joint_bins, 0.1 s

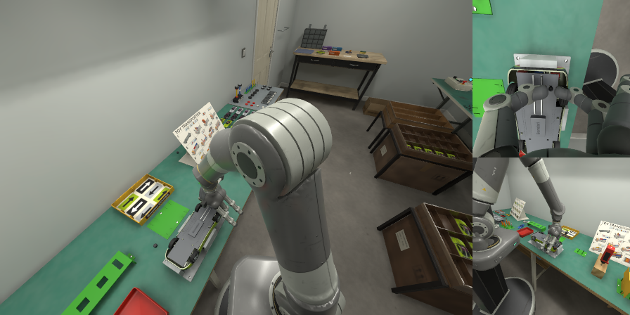R joints -47 20 -4 125 -9 39 144, 377 294 98, 2 0 -100, -37 -93 -1, 9, tips 0 -17 158, 30 124 158, 0 15 160, -30 122 159. Torso joints 741. Base. Camera 21 163 812, 70 5 -71, 8 -100 0

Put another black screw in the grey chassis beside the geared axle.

128 126 128 127 127 131 127 16 128 128 128 128 128 128 128 128 128 128 129 128 128 128 128 128
